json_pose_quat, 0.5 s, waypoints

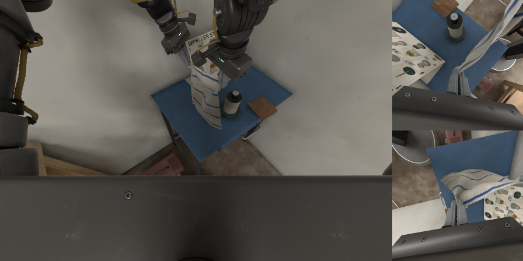R 453 -88 1136, 18 -5 -98, 78 62 11, 2. L 630 35 1086, -7 -39 -92, -89 45 -12, 2. Base. Head 0 62. Camera 115 0 1441, 47 0 -88, 0 -100 0
{"right": {"position": [0.453, -0.088, 1.136], "rotation": [0.094, 0.438, 0.894, 0.016], "gripper": 0.002}, "left": {"position": [0.630, 0.035, 1.086], "rotation": [0.135, 0.504, -0.839, 0.151], "gripper": 0.002}, "base": [0.000, 0.000, 0.000], "head": [-0.001, 1.081]}

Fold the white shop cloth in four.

{"right": {"position": [0.451, -0.112, 1.122], "rotation": [0.115, 0.448, 0.887, -0.008], "gripper": 0.003}, "left": {"position": [0.647, 0.029, 1.120], "rotation": [0.031, 0.458, -0.878, 0.135], "gripper": 0.000}}
